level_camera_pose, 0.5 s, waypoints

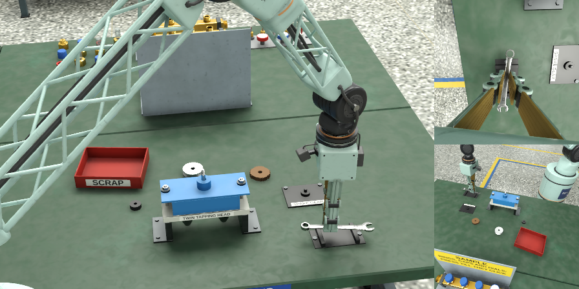R 236 1080 1243, 1 100 0, 4 0 100, 12. Base. Camera 1137, -2 57 82, 100 3 0
R559770561501600500504500600012 B500500500

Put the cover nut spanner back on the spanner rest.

R559774561500600500490500599000
